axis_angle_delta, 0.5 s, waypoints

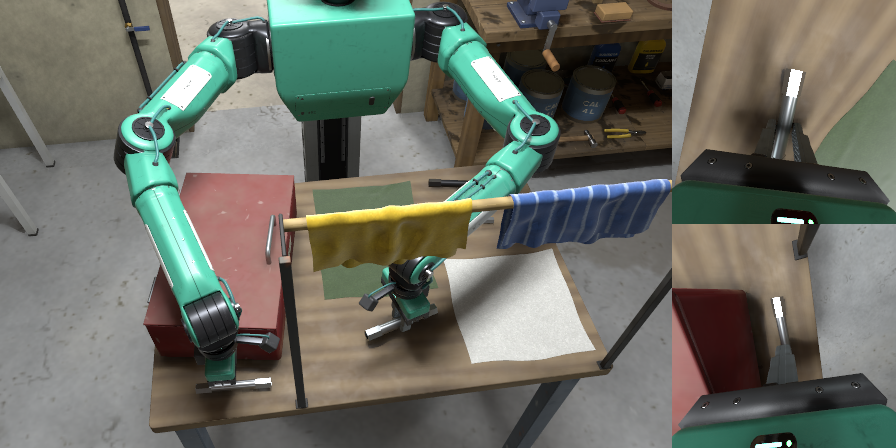R 777 -306 65, -4 1 -100, 100 -5 -4, 0. L 692 42 40, 1 1 -100, -96 -28 -1, 25. Base. Camera 1291 -171 1091, -63 8 -77, 14 99 0

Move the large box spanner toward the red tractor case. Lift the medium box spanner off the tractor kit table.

right position: 0.0 0.0 -0.8; rotation: 0.14 -0.99 -0.03 0.3; gripper: 3.4
left position: 0.0 0.0 0.1; gripper: 1.9
base: 0.0 0.0 0.0
